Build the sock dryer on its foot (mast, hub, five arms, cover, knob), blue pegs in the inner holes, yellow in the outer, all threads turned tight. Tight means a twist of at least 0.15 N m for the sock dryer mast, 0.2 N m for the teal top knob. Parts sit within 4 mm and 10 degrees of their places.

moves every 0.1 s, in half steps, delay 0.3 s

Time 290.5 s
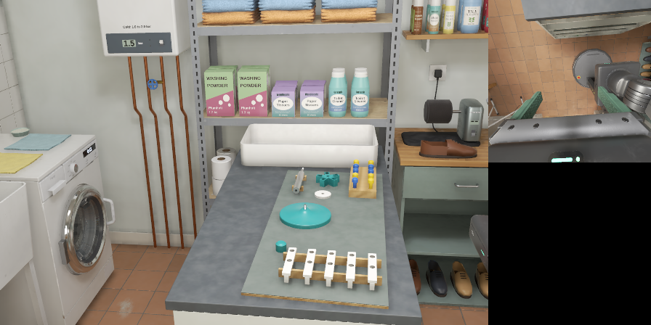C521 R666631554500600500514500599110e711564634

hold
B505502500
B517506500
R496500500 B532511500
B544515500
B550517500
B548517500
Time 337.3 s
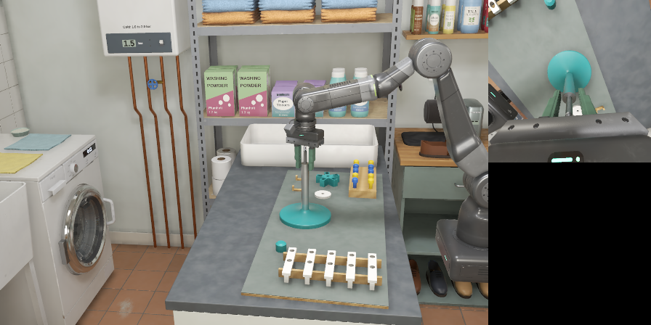C521 R543665646500600499416500555034e627576623

R502498499501406502500
R502498499501432502500
R502498499500468500500
hold
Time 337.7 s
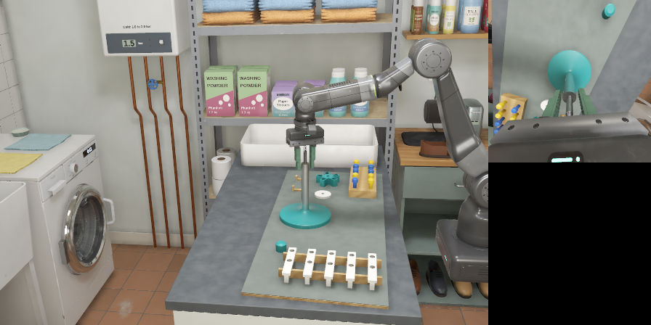C521 R543665646500600499405500470034e627576623

hold
hold
R504498500500500500466
hold
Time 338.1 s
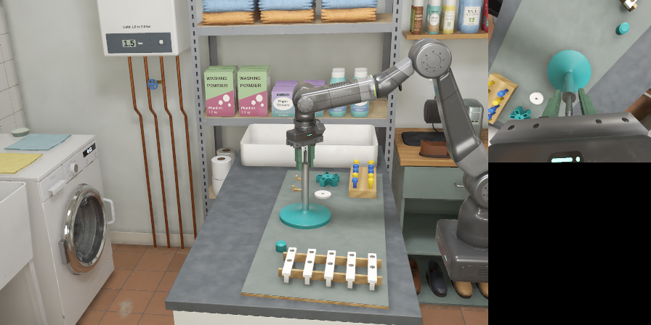C521 R543665646500600499414500449034e627576623

hold
hold
hold
hold
R502500499501520502500
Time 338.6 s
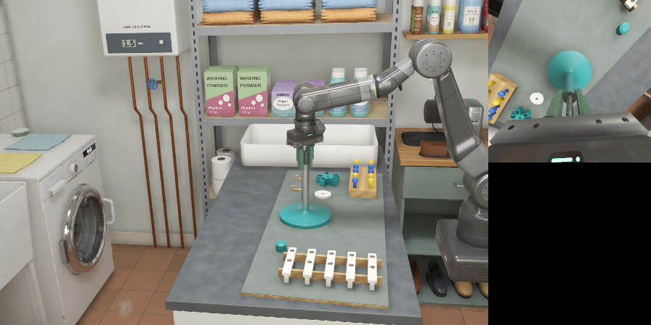C521 R543665646500600499414500449024e627576623

R502500499500554500500
R500500500500586500500
R502500499500606500500
R502500499500616500500
R502500499500618500500
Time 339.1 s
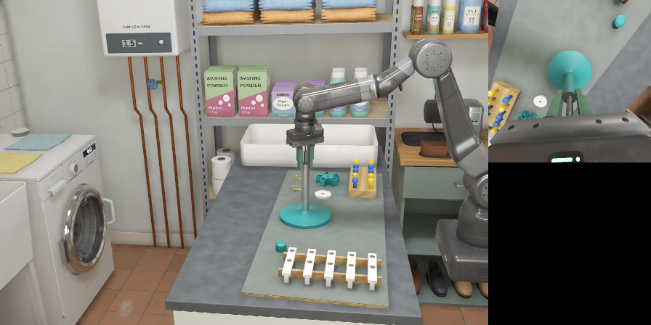C521 R543665646500600500406500466024e627576623

R502500499500618500500
R502500499500618500500
R502500499500618500500
R502500499500618500500
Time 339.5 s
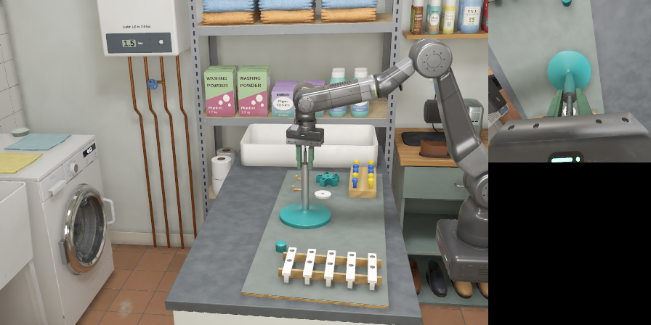C521 R543665646500600500411500546024e628576623

R502500499500618500500
R502500499498618501500
R502500499498618501500
R500500500498618501500
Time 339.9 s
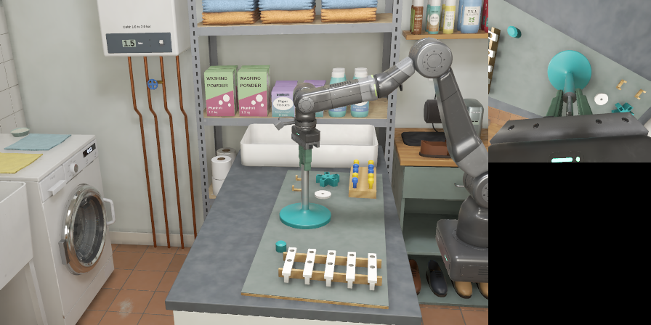C521 R543665646500600500478500598024e628576623

R502500499498618501500
R502500499498618501500
R502500499498618501500
R502500499498618501500
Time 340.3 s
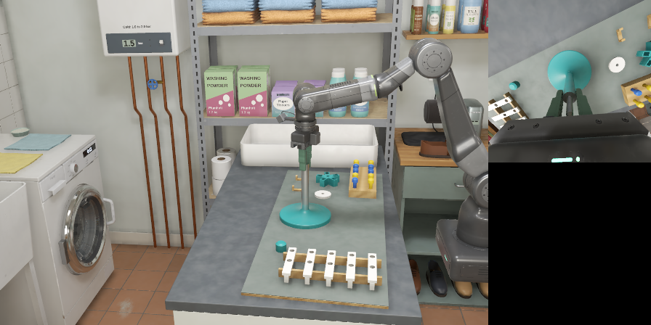C521 R543665646500600500561500579024e627576623

R502500499498618501500
R502500499498618501500
R502500499499612503500
R502500499501602502500
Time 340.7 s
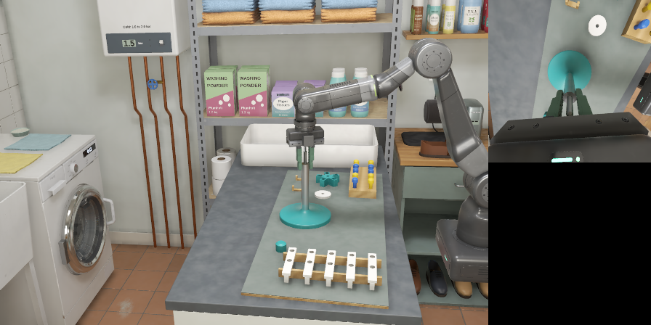C521 R543665646500600500600500504024e627576623

R501500502500574500500
R503500501500536500500
hold
hold
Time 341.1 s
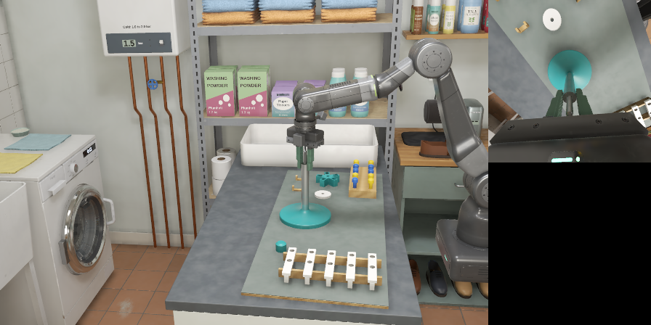C521 R543665646500600500572500430025e627576623

R503500501500502500516
hold
hold
hold
R502498499
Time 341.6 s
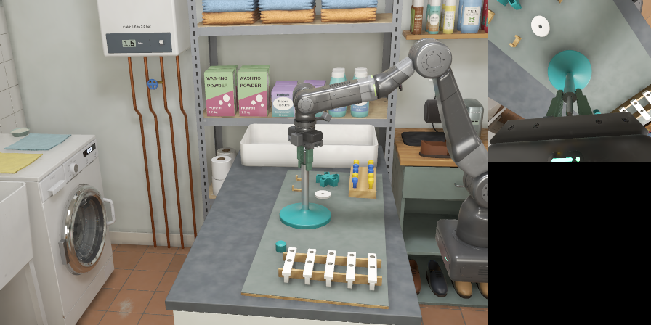C521 R543665646500600500561500421024e627576623

hold
hold
hold
R503472501500500500497
R503446501500496500500
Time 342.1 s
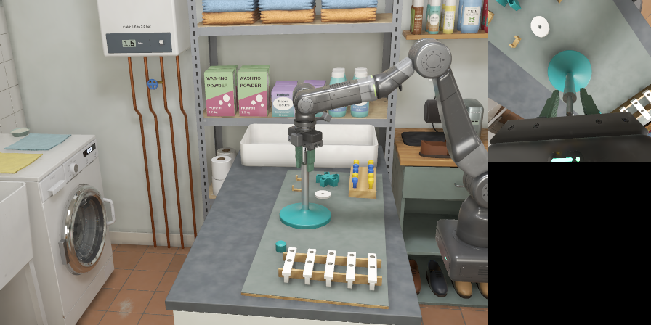C521 R543666646500600500560500420040e627576623

R503428501501474502500
R502428499500446500500
R503438501500422500500
R505456509500408500500
R514482534500414500500
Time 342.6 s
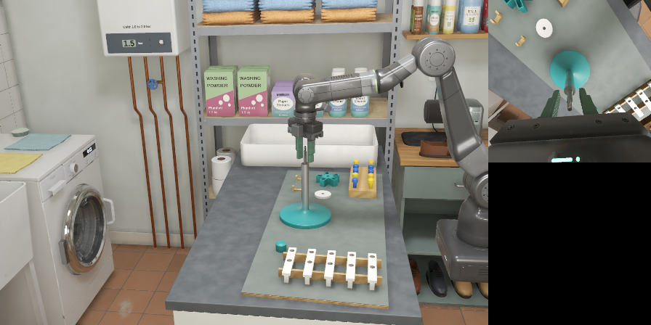C521 R543656646500600500566500425037e630575623

R524506558500430500500
R529524574500458500500
R533534576500482500500
R531542577
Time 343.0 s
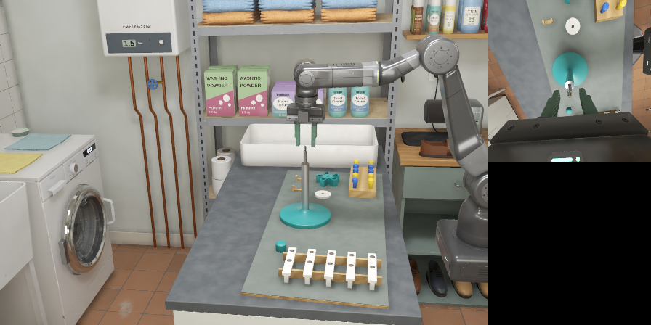C521 R544647649500600500597500477037e632574624

R530542575
R532542574
R532540574
R533540576
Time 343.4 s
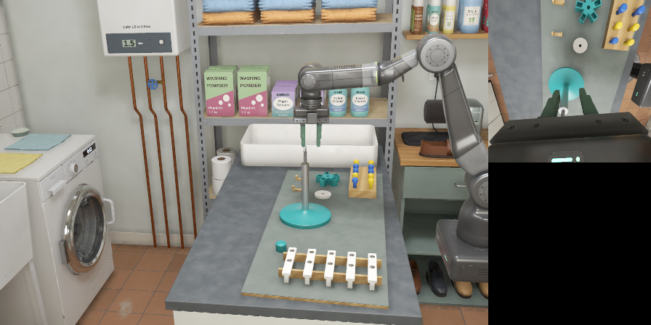C521 R550654665500600500600500496037e633574629

R532542574
R532542574
R532540574
R532540574
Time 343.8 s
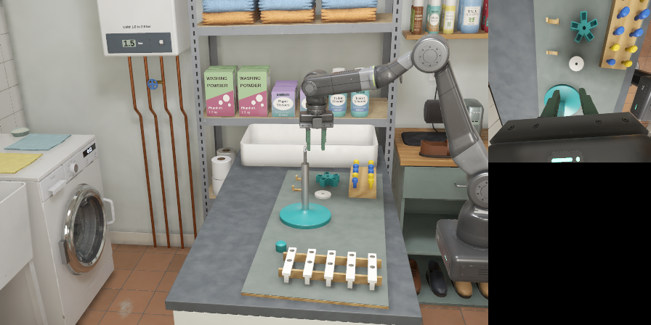C521 R556663682500600500600500496037e632575636

R529542574
R529542574
R530542575
R531542573
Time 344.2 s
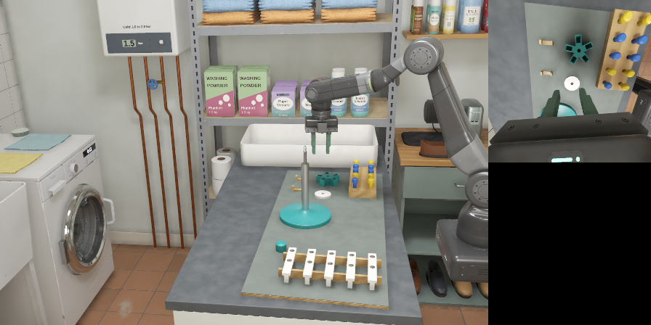C521 R563672698500600500600500496037e630578644

R530546568
R526556557
R519564542
R509560523
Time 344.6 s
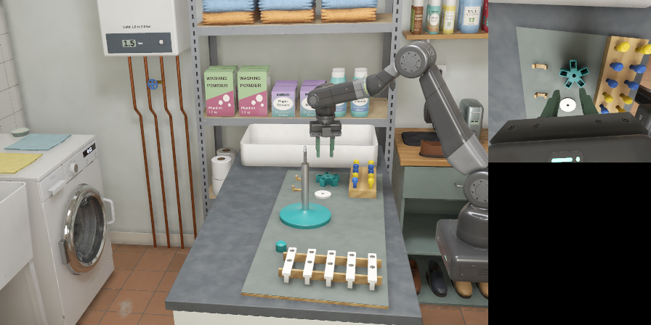C521 R569682715500600499600500496037e627583654

R504548507
R502526496
hold
hold
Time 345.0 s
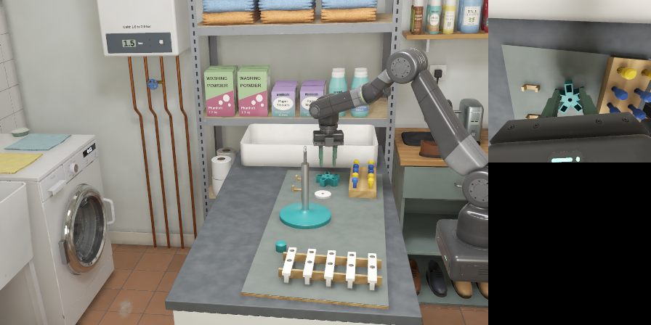C521 R573695725500600499600500496037e623589663

hold
hold
hold
R501498497
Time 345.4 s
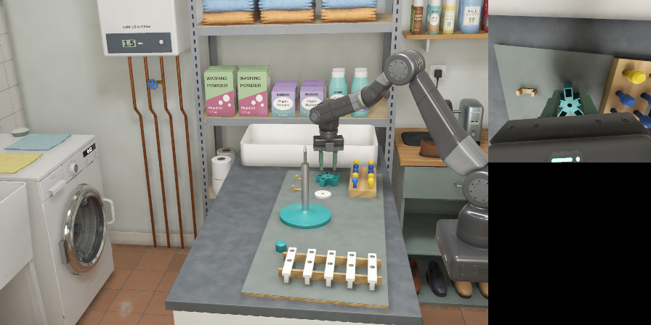C521 R573699724500600500600500496037e622590663

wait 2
R499514498
R496530498
R498536497
R501528497
R503514498
hold
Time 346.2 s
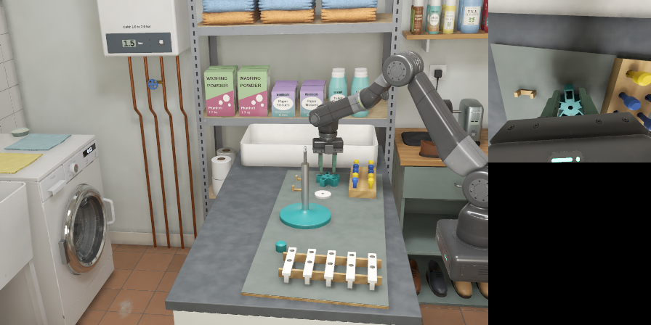C521 R572702724500600500600500496037e621592664

hold
R501498497
R501498497500500500463
hold
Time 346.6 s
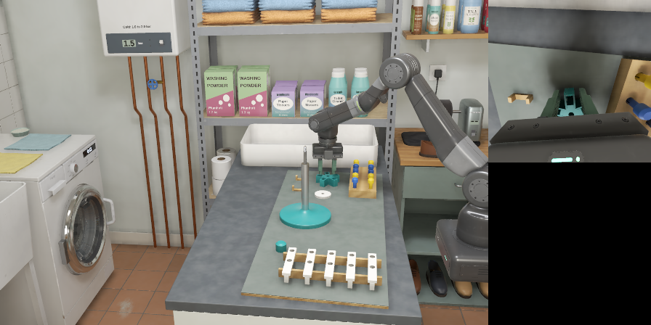C521 R572706724500600500600500496037e619593665

hold
hold
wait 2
R502494499
R502472499
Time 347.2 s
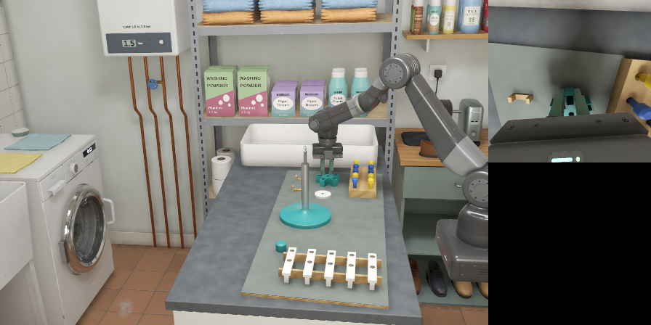C521 R572706724500600500600500496018e619593665

R499446494
R489420471500498500500
R480404449500496500500
R475400433500496500500
R471404426500496500500
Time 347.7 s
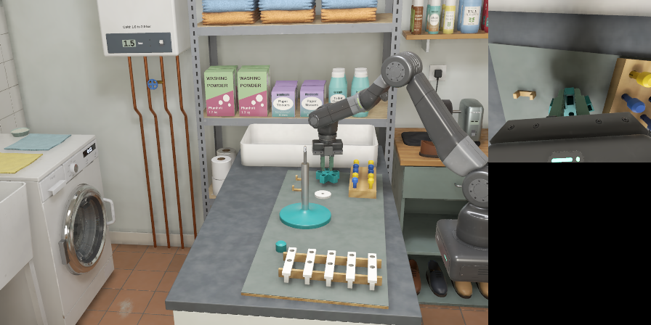C521 R572701724500600500600500496018e621591664

R470406425500496500500
R470406425500496500500
R470406425498494501500
R470406425
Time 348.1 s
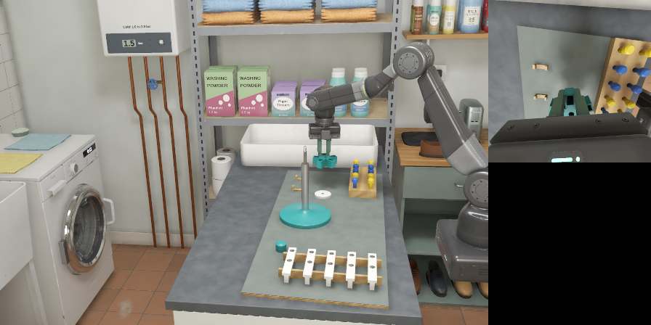C521 R566680711500600500600500499018e626583652

R471408426500496500500
R470408425500496500500
R469410423498494501500
R469418418497494499500
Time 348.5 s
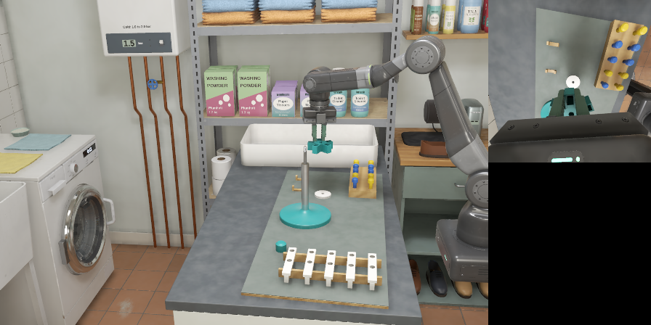C521 R560660696500600500600500502018e631577642

R462436408499496498500
R459456399500496500500
R458482397500496500500
R463504405498496501500
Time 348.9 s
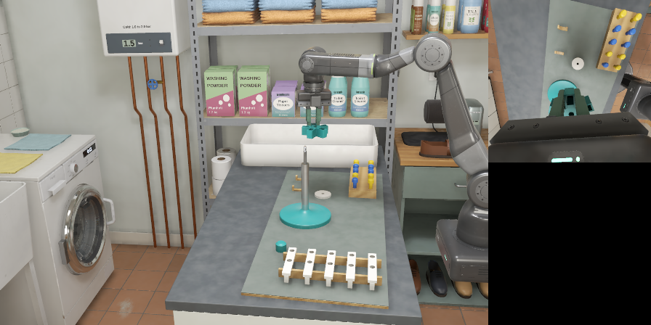C521 R554644681500600500600500506018e633574634

R475526440
R493536476
R502526496
R503508501
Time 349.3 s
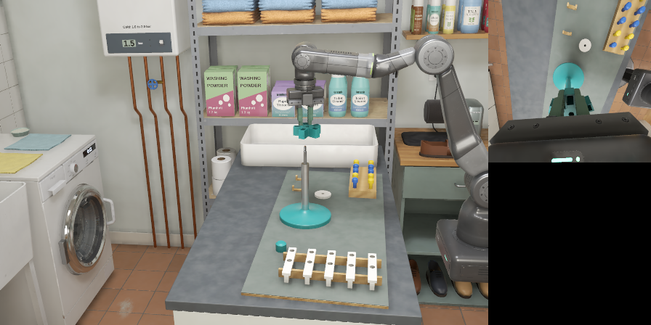C521 R543637658500600500600500509018e631575627

hold
hold
hold
hold
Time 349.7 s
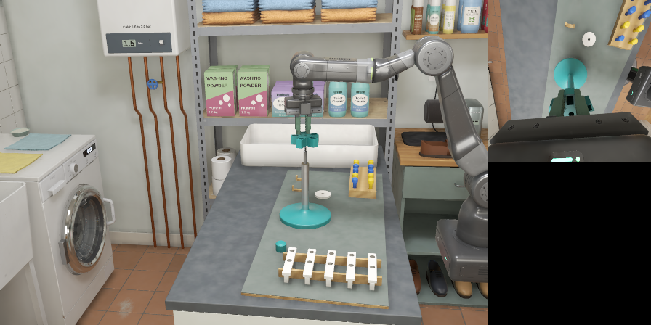C521 R542642655500600500600500509018e630575626

R503498501
hold
hold
R503500501
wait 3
R502500499
R502504499
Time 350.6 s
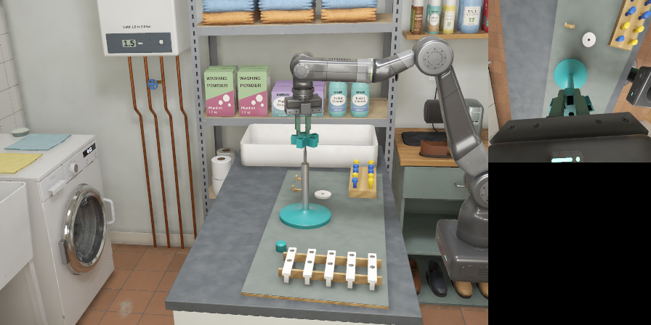C521 R542642655500600500600500509018e630575626

R503508498
R503508498
R502508499
R502510499
R502510499
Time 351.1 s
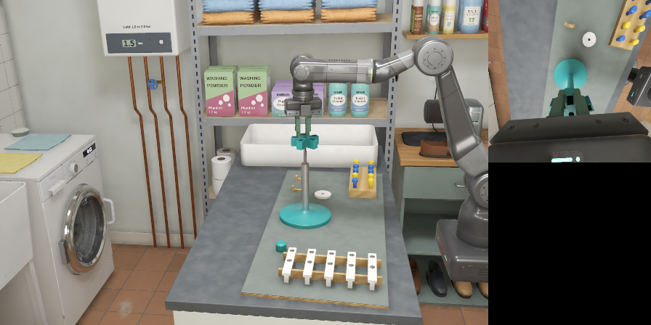C521 R542644655500600500600500509018e630575626

R502510499
R503510501
R503510501
R502508499
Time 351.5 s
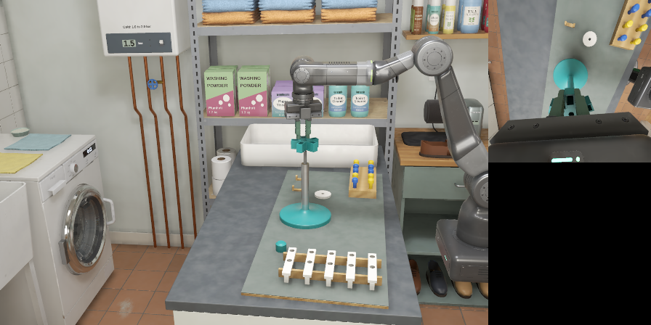C521 R542646655500600500600500509018e630575626

R502510499
R502510499
R503510501
R504510500
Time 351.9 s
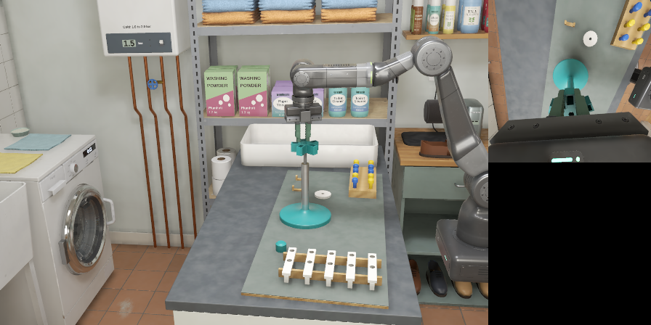C521 R542649655500600500600500509018e629575626

R502510499
R502508499
R502510499
R502510499
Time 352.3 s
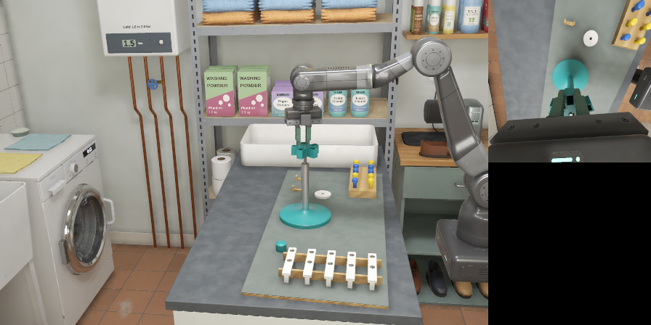C521 R542651655500600500600500509018e629576626

R502510499
R503508501
R503508501
R502510499
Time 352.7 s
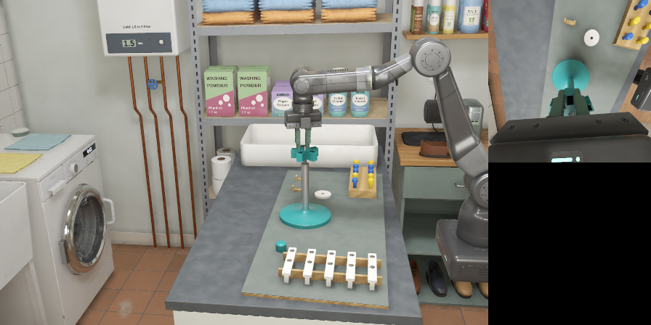C521 R542654655500600500600500509018e628576626

R502510499
R502510499
R503508501
R503508501
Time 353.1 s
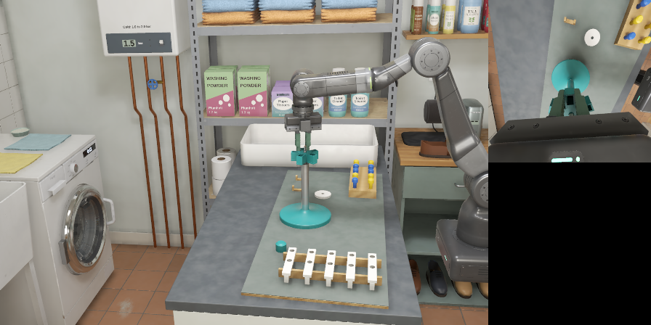C521 R542656655500600500600500509018e628576626

hold
hold
R502498499
hold
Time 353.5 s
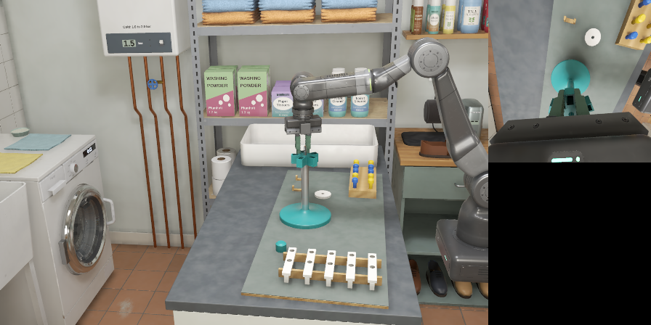C521 R542659655500600500600500509018e627576626

R502498499500500500519
hold
hold
hold
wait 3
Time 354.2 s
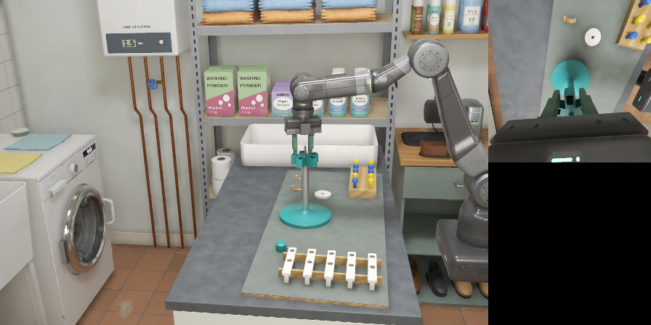C521 R542659655500600500600500509037e627576626

hold
R502474499500500500503
R502446496
R503420489
R498412473500502500500
R489444436500504500500
R482488403500508500500
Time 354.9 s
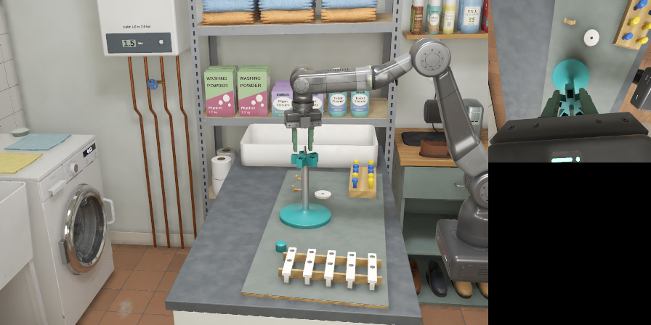C521 R542651655500600500600500509037e628576626

R477518387500510500500
R477530387500510500500
R480540390500508500500
R482546394500508500500
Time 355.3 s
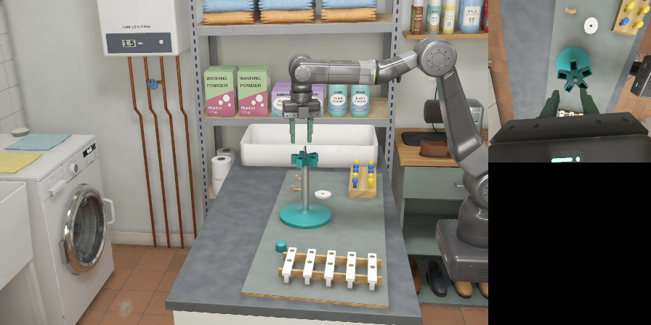C521 R539642639500600500600500505040e630575621

R481552397498510501500
R480558399498510501500
R481560401498510501500
R482560403500508500500
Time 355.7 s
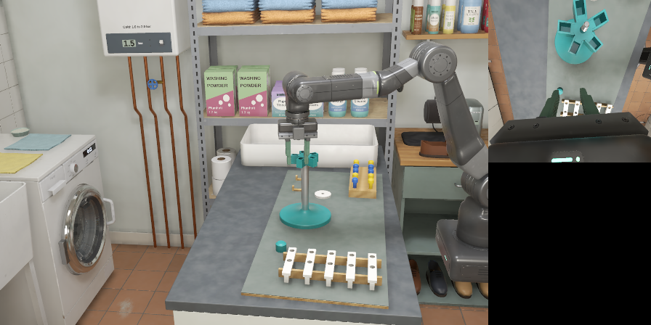C521 R534651616500600501600500498040e626577613

R482558403500508500500
R482558403498510501500
R481560404498510501500
R481560404498508501500
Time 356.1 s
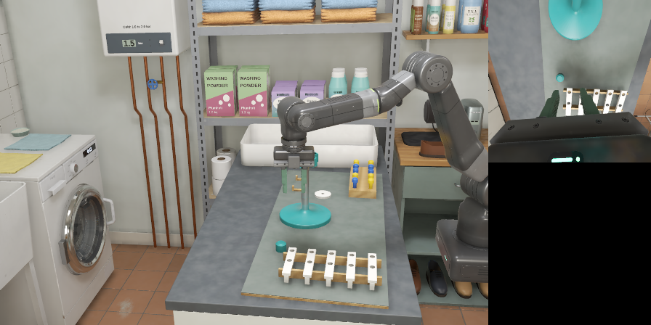C521 R530665594500600501600500491040e620582604

R481560401498508501500
R482558403498510501500
R483562412500508500500
R484562425500506500500
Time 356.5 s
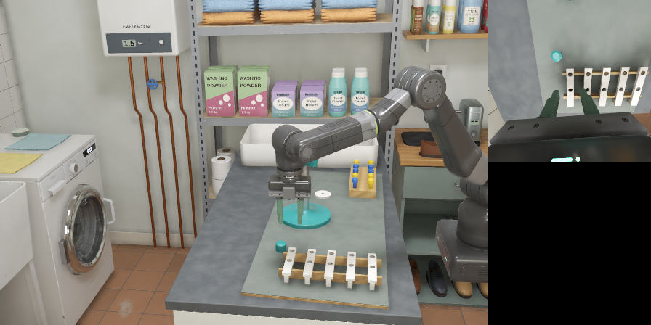C521 R525678573500600500599500484040e612590593

R492554456498504501500
R501542486
R503522501
hold
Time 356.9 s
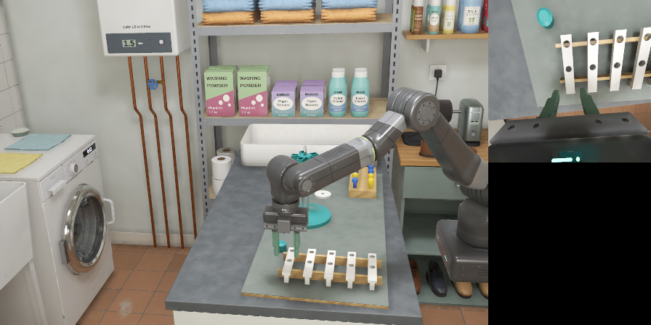C521 R521692555501600501598499479040e605601581

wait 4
R502498503
hold
hold
hold
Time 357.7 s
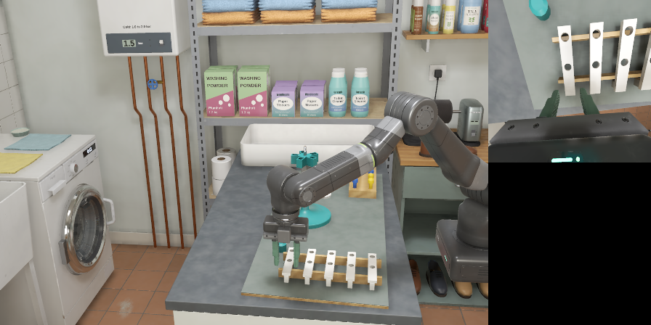C521 R521696554500600500598500479040e604603580

R504512502
R504526502
R504532502
R501524502
R501514502
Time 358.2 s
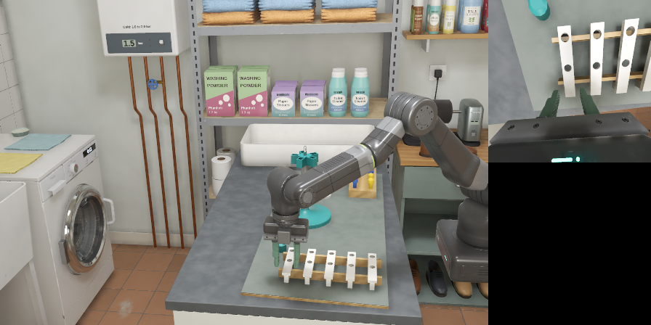C521 R521698555500600500598500479040e604603580

hold
hold
hold
R504498502500500500460
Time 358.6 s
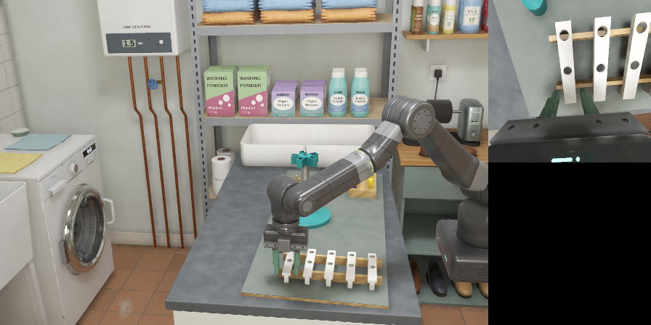C521 R521703555500600500598500479040e602605579

hold
hold
hold
hold
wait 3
